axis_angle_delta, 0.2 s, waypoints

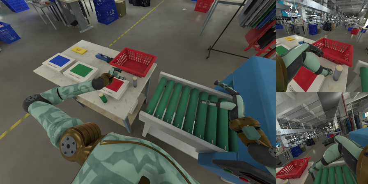R 414 -127 1139, 38 88 -30, 91 -30 29, 81, tips 13 -10 103, 18 89 104, 3 90 105. L 443 311 1002, 62 -43 -66, -61 -79 -6, 56, tips 13 -5 105, 18 -74 106, 4 -73 105. Camera 117 33 1436, 49 25 -84, 45 -89 0

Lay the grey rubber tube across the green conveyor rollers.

right rotation: 0.67 -0.71 0.21 0.1
left position: 0.7 -0.2 -3.6; rotation: -0.67 0.40 0.63 2.4; gripper: 5.6; thumb: 0.0 0.0 0.0; index: 0.0 0.0 0.0; middle: 0.0 0.0 0.0
